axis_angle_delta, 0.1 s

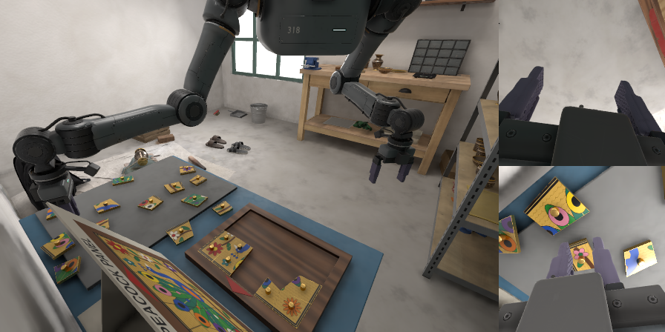R 338 -695 71, 0 0 -100, -91 -41 1, 29. L 199 273 52, 0 0 -100, 0 -100 0, 94. Base. Camera 852 -268 496, -87 7 -49, 9 100 0

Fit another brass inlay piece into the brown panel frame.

right position: 0.0 0.3 -0.1; rotation: 0.73 -0.68 0.11 0.2
left position: 0.0 0.3 0.0; rotation: 0.98 0.17 -0.03 0.2
base: -0.1 -2.4 1.8
